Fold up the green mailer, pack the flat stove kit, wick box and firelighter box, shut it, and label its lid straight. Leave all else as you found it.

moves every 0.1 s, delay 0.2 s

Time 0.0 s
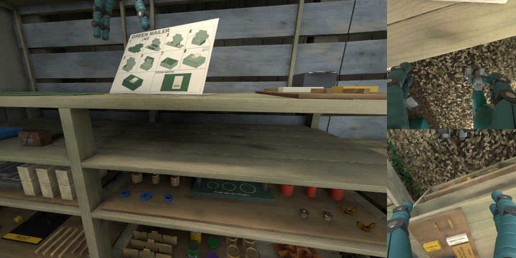C515 R557449310500600500410500544126t500425646i512574647m488574647e602417256 L457465357499600500590500457126t500575645i512426647m488426647e403440319 E526514

hold
R500498500 L500498500
R500495499e501503505 L500495500e500494499
R499489499e502503508 L500490499e499489498
R500485500e500498507 L500485499e499484498
R500481500e499492505 L499481500e500481498
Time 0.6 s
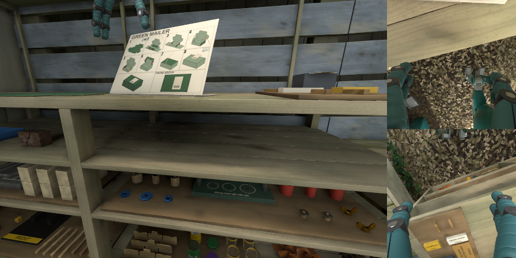C515 R557449310500600500410500544126t500425646i512574647m488574647e602419257 L457465357500600500590500457126t500575645i512426647m488426647e403441319 E526514

R500478500e498489505 L500477500e501478498
R500474500e496485503 L500473500501500500500e502476498
R500474500501500500500e495482501 L500473500e502478499
R499476499e496481499 L500477500e502480499
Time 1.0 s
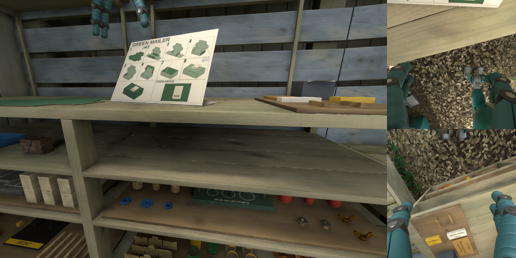C515 R557448309500600500410500544126t500425646i512574647m488574647e602424260 L457464357500600500590500457126t500575645i512426647m488426647e403441318 E526514

R499480500e497481498 L500481500e501481499
R500481500e497480498 L500481500e501480498
R500481500e497480498 L500480500e501480498
R500481500e497480498 L500480500e501480498
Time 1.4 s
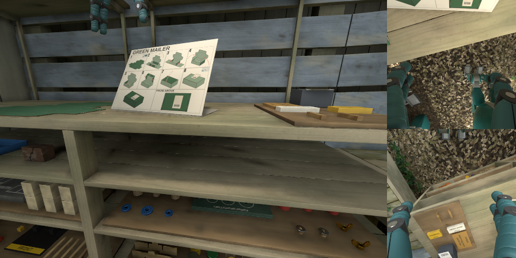C515 R557446309500600501410500544126t500425646i512574647m488574647e600424259 L457462356500600501590501457126t500575645i512426647m488426647e404440317 E526514

R500479500e496479498 L500479500e501480498
R500479500e496479498 L500479500e501480498
R500480499500500499500e497480498 L500480499e500481498
R500480499e497480498 L500480499e500481499
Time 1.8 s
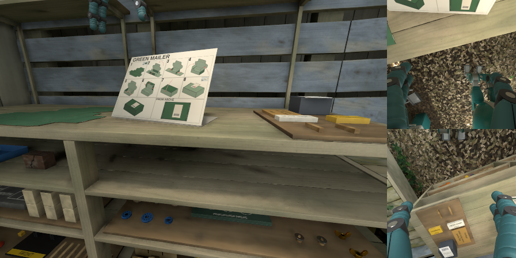C515 R556445308500600501410500544126t500425646i512574647m488574647e598424257 L456461356500600501590501457126t500575645i512426647m488426647e404439315 E526514

R500478500e497478497 L500478500e500479498
R500477500e497477496 L500477500e501478498
R500476499501500500500e496476496 L500476500501500499500e500478497
R499478499e497479496 L500478499e500480498
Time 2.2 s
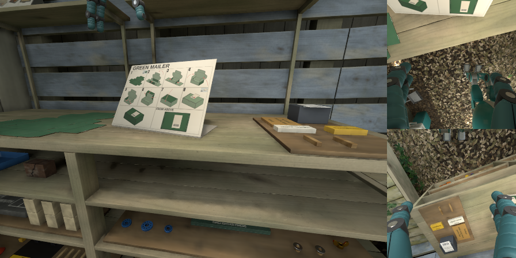C515 R556446307501600501410501544126t500425646i512574647m488574647e596424255 L456461354500600501590501457126t500575645i512426647m488426647e404440314 E526514

R499477500e495478496 L500478499e501478497
R500479500e495478496 L500479500e501477497
R500480499e495478495 L500479500e501477496
R500479499e494478494 L500478500e501477496
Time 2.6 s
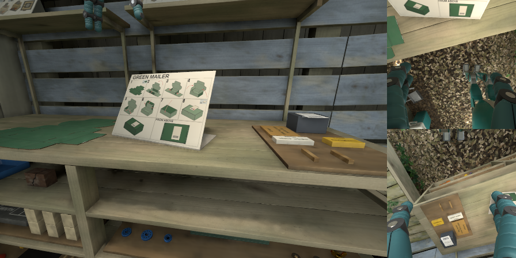C515 R555446305501600502410500544126t500425646i512574647m488574647e594425252 L455462353501600502590500457126t500575645i512426647m488426647e404440311 E526514

R500479500e492479494 L499479499e501476495
R499479500e491479494 L500479500e502477494
R500483501e491482494 L500483501e503479495
R500486501e491485494 L501487501e504484496
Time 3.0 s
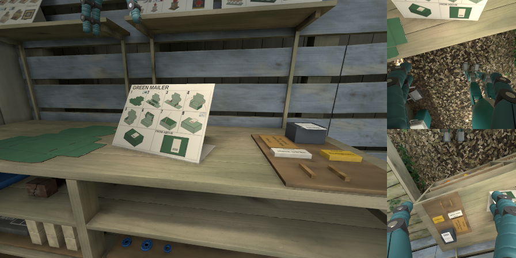C515 R554449304501600501410500544126t500425646i512574647m488574647e590427249 L454464351501600501590500457126t500575645i512426647m488426647e404442308 E526514

R501490502e490486493 L501490501e504486496
R501494502499500500500e489487492 L501494501499500501500e505487495
R502501503499500501500e492495496 L501501502e504495499
R502505503499500501500 L501505502499500501500
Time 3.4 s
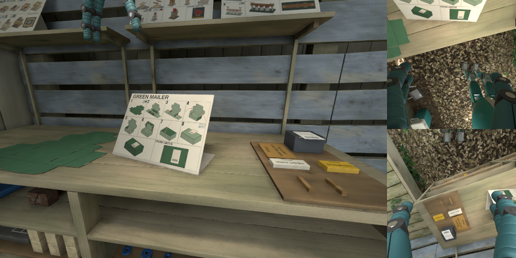C515 R554453303501600501410500544126t500425646i512574647m488574647e586430245 L454469351500600501590500457126t500575645i512426647m488426647e405445306 E526514

R501502502
hold
hold
R499497498
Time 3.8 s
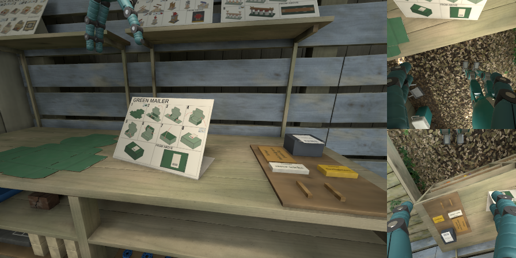C515 R555458304500600499410500544126t500425646i512574647m488574647e584432244 L455474352499600499590501457126t500575645i512426647m488426647e407447305 E526514

E490510
E466536
E437567
E415590
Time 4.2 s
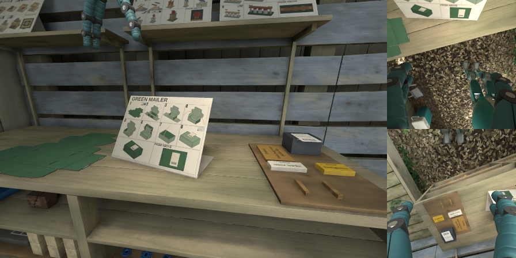C516 R553457305500600500409500542126t500425646i512574647m488574647e584432246 L452473351499600500591501459126t500575645i512426647m488426647e405446303 E525516

E411594
E429575
hold
hold
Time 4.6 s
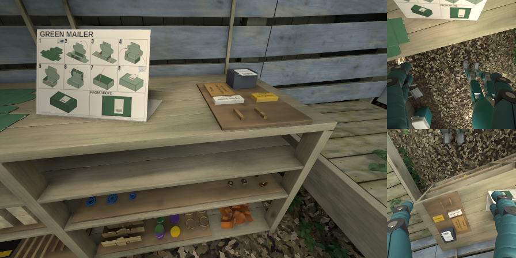C536 R525449319500600500401500511126t500425646i512574647m488574647e573424273 L415465329499600500600501490126t500575645i512426647m488426647e385439269 E506536

hold
hold
hold
hold
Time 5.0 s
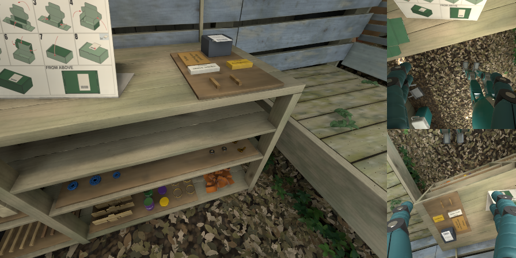C542 R516447322500600500400500501126t500425646i512574647m488574647e568422281 L405463321499600499600501501126t500575645i512426647m488426647e382436258 E500542

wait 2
B500501500
B500503501
B501505501
B501507501
B501508501
B501510502
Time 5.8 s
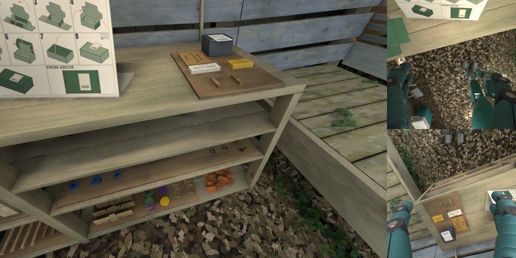C542 R516447322500600500400500501126t500425646i512574647m488574647e568422281 L405462321499600500600501501126t500575645i512426647m488426647e382436258 E500542

B501511502
L499500500 B501513503
B502515503
B502517503
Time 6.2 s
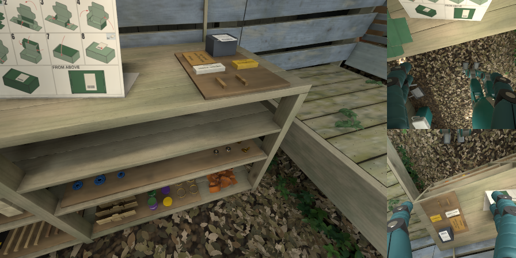C542 R516447322500600500400500501126t500425646i512574647m488574647e568422281 L405462321499600500600501501126t500575645i512426647m488426647e382436258 E500542

B502518503
B502519504
B502520504
B502522504
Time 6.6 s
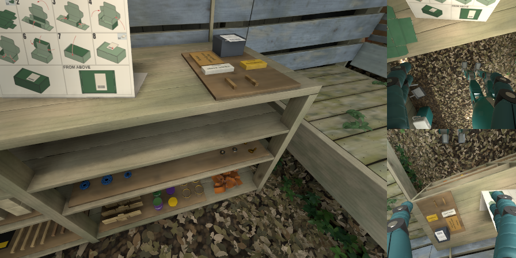C542 R516447322500600500400500501126t500425646i512574647m488574647e568422281 L405463321499600500600501501126t500575645i512426647m488426647e382436258 E500542

B503524505
B503525505
B503526505
B503528505
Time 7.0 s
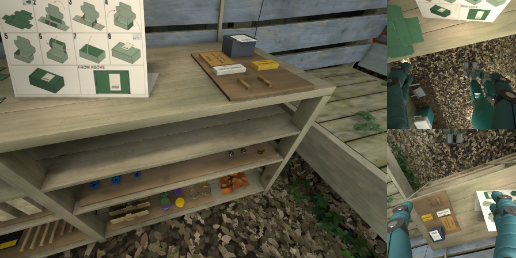C542 R516447322500600500400500501126t500425646i512574647m488574647e568422281 L405463321499600500600501501126t500575645i512426647m488426647e382436258 E500542

B503529506
B503530506
B504531506
B504533506
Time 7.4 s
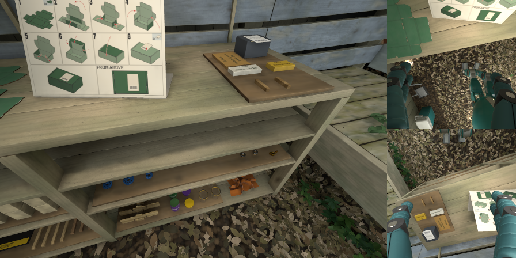C542 R516447322500600500400500501126t500425646i512574647m488574647e568422281 L405463321499600500600501501126t500575645i512426647m488426647e382436258 E500542

B504534506
B503534506
B503535507
B504536507
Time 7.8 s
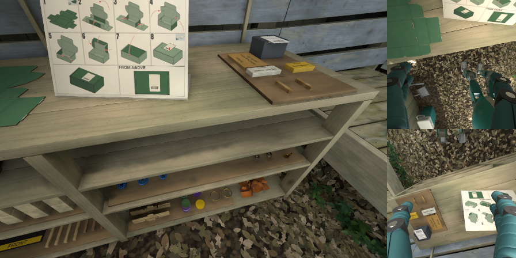C542 R516447322500600500400500501126t500425646i512574647m488574647e568422281 L405463321499600500600501501126t500575645i512426647m488426647e382436258 E500542

B504537507
B504538507
B504539508
B504539508
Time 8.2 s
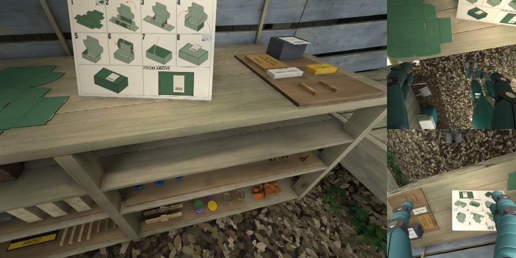C542 R516447322500600500400500501126t500425646i512574647m488574647e568422281 L405462321499600500600501501126t500575645i512426647m488426647e382436258 E500542

B504540508
B505540507
B505540507
B504541508
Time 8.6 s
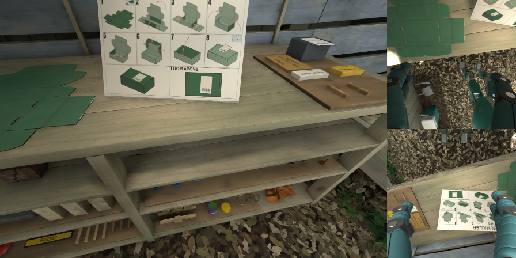C542 R516447322500600500400500501126t500425646i512574647m488574647e568422281 L405463321499600500600501501126t500575645i512426647m488426647e382436258 E500542

B504542508
B505542508
B505542508
B504541508
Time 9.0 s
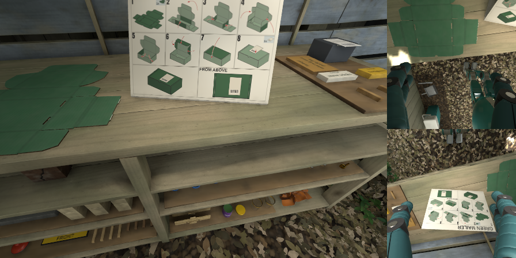C542 R516447322500600500400500501126t500425646i512574647m488574647e568422281 L405463321499600500600501501126t500575645i512426647m488426647e382436258 E500542

B504541508
B504542508
B505542508
B505541508
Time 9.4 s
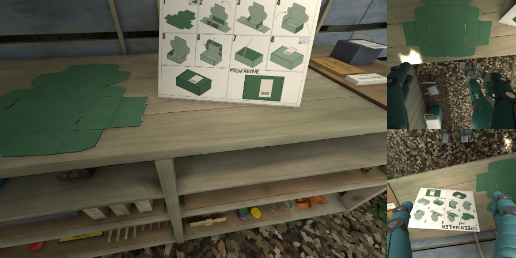C542 R516447322500600500400500501126t500425646i512574647m488574647e568422281 L405463321499600500600501501126t500575645i512426647m488426647e382436258 E500542

B504541508
B504541508
B504541508
B504540508
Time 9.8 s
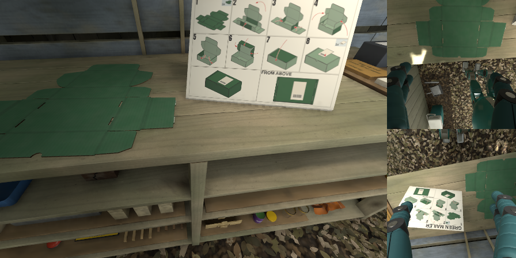C542 R516447322500600500400500501126t500425646i512574647m488574647e568422281 L405463321499600499600501501126t500575645i512426647m488426647e382436258 E500542

B504539507
B505538507
B505538507
B504538507
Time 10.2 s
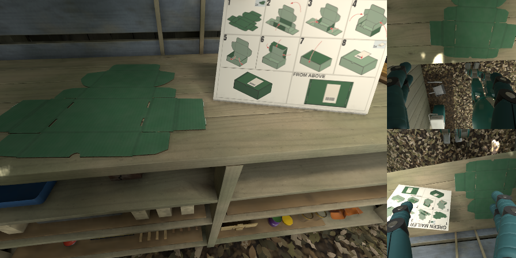C542 R516447322500600500400500501126t500425646i512574647m488574647e568422281 L405463321499600500600501501126t500575645i512426647m488426647e382436258 E500542

B504537507
B504536507
B503535507
B503534507
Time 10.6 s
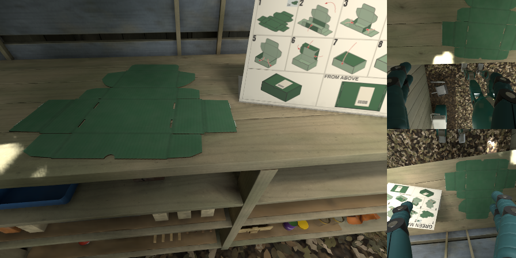C542 R516447322500600500400500501126t500425646i512574647m488574647e568422281 L405463321499600500600501501126t500575645i512426647m488426647e382436258 E500542

B504533506
B504531506
B503530506
B503529506
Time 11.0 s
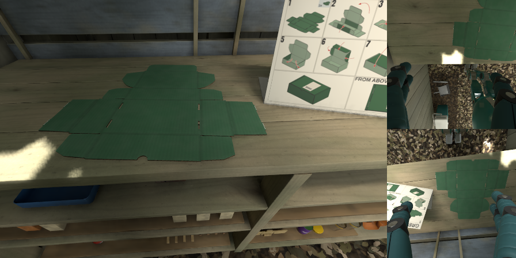C542 R516447322500600500400500501126t500425646i512574647m488574647e568422281 L405463321499600500600501501126t500575645i512426647m488426647e382436258 E500542

B503529505
B503527505
B503526505
B503524505
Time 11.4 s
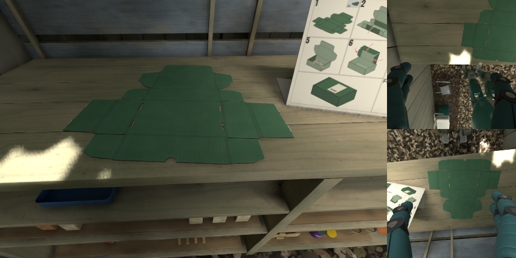C542 R516447322500600500400500501126t500425646i512574647m488574647e568422281 L405462321499600500600501501126t500575645i512426647m488426647e382436258 E500542

B503523504
B502521504
B502520504
B502519504
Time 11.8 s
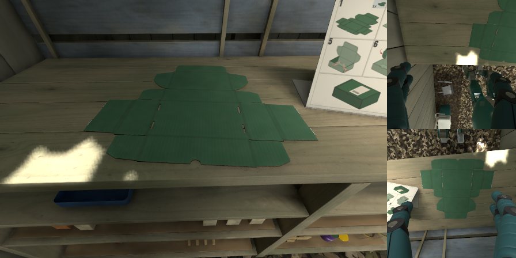C542 R516447322500600500400500501126t500425646i512574647m488574647e568422281 L405463321499600500600501501126t500575645i512426647m488426647e382436258 E500542

B502517503
B502515503
B501514503
B501512502
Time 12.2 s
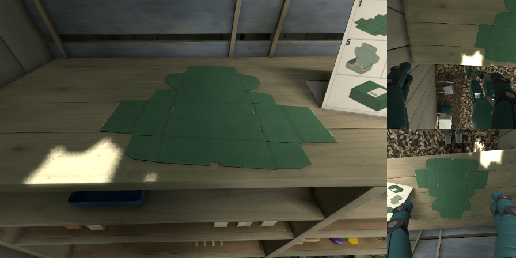C542 R516447322500600500400500501126t500425646i512574647m488574647e568422281 L405463321499600500600501501126t500575645i512426647m488426647e382436258 E500542

B501510502
B501509502
B501507501
B501506501
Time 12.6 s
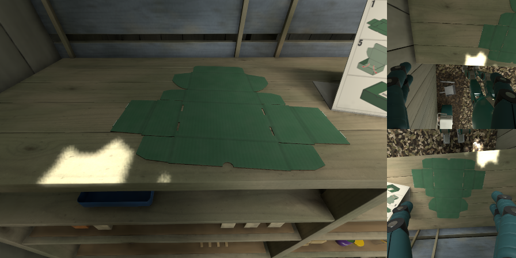C542 R516447322500600500400500501126t500425646i512574647m488574647e568422281 L405463321499600500600501501126t500575645i512426647m488426647e382436258 E500542

hold
B500502500
hold
hold
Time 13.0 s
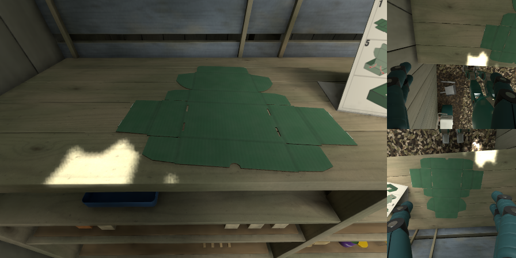C542 R516447322500600500400500501126t500425646i512574647m488574647e568422281 L405463321499600500600501501126t500575645i512426647m488426647e382436258 E500542

hold
hold
R500501502500501500500
R501505505500503501500
R502512511501505503500
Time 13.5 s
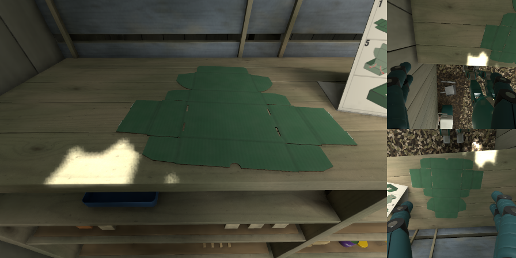C542 R516447322500600500400500501126t500425646i512574647m488574647e568422281 L405463321499600500600501501126t500575645i512426647m488426647e382436258 E500542

R504519518501508505500e508518508
R505525523501512506500e510525510
R507531528501516508500e512529510
R511536532502518509500e515533510
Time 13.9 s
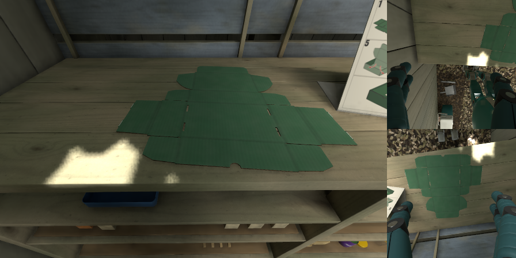C542 R517453328495600501401495510126t500425646i512574647m488574647e570425283 L405463321499600500600501501126t500575645i512426647m488426647e382436258 E500542

R515540535502521509500e518537508
R518548538502524510500e519543508
R522552539502526510500e521546505
R528553538502527510500e523547501
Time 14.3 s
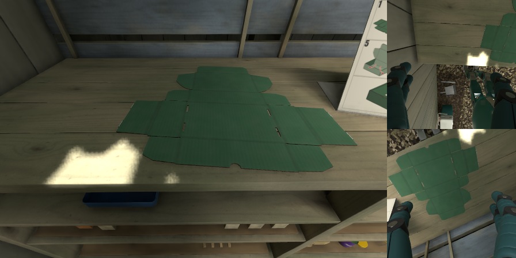C542 R522469342484598506409483538126t500425646i512574647m488574647e576439287 L405463321499600499600501501126t500575645i512426647m488426647e382436258 E500542

R534557535502528510500e524549497
R539558532502529509500e524549493
R542557528503530508500e523547489
R545559523502529507500e523547487
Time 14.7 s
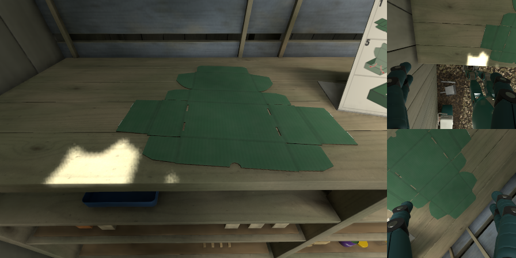C542 R534493358474595518435470570126t500425646i512574647m488574647e585460288 L405462321499600500600501501126t500575645i512426647m488426647e382436258 E500542

R547555519503527506500e522542484
R549553514502525505500e520539483
R547545509502523504500e517533482
R542542504502520502500e515529482
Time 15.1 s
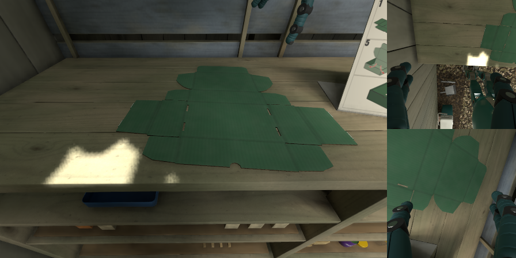C542 R554517367475592531472463588126t500425646i512574647m488574647e594479283 L405463321499600500600501501126t500575645i512426647m488426647e382436258 E500542

R536534501502517501500e513523483
R531528499502514501500e510519486
R523520499501510501500
R514512500501506500500
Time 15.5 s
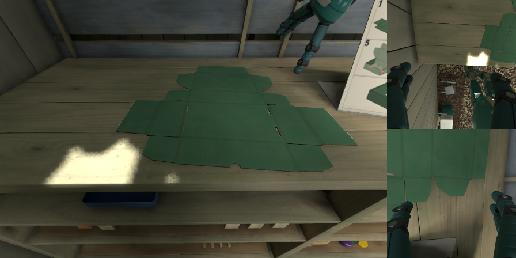C542 R572534369482590540499460592126t500425646i512574647m488574647e601491275 L405462321499600500600501501126t500575645i512426647m488426647e382436258 E500542

R506506500
hold
hold
R500500499
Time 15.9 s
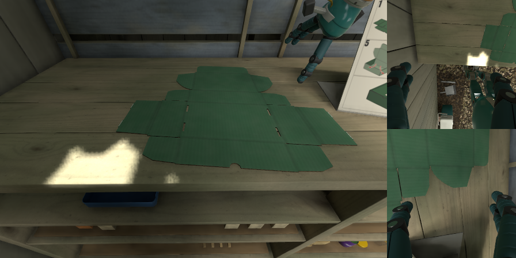C542 R577538369485589542507459591126t500425646i512574647m488574647e603495272 L405463321499600500600501501126t500575645i512426647m488426647e382436258 E500542

L502501501
L505503503501500498500
L509505506501501497500
L513507508502502495500
L517510510502502493500
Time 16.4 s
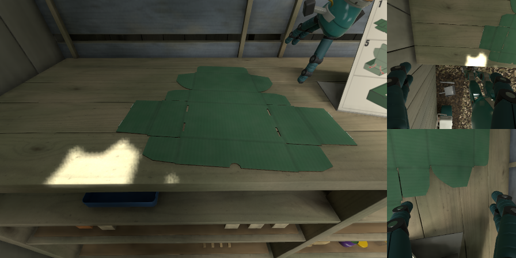C542 R577538369485590542506459591126t500425646i512574647m488574647e603495272 L406464322501600500600499500126t500575645i512426647m488426647e382437259 E500542

L522512513503501492500
L527514515503501490500
L531516515503502488500
L535516516503502486500
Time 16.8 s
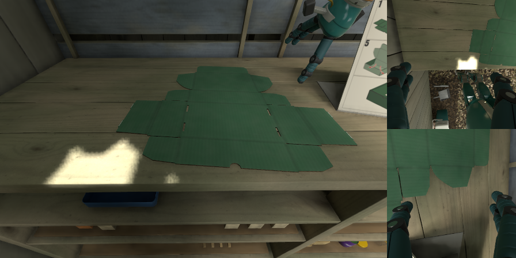C542 R577538369485590542506459591126t500425646i512574647m488574647e603495272 L415468327511599504599489498126t500575645i512426647m488426647e383439261 E500542

L539516517504501484500e503511508
L543517518503499482500e503513508
L546516517503498480500e504516509
L549514517502497478500e504520509
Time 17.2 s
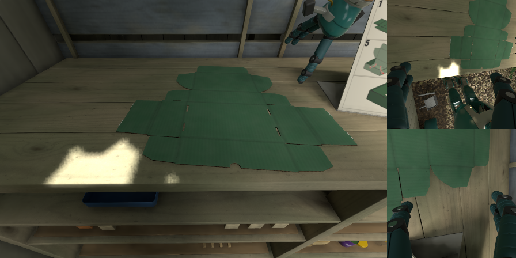C542 R577538369485590542506459591126t500425646i512574647m488574647e603495272 L431475334532594508595468495126t500575645i512426647m488426647e385444265 E500542

L550511517502496476500e504521508
L550512517500494474500e505525509
L550506518499492473500e505526508
L547504518498490472500e505528507
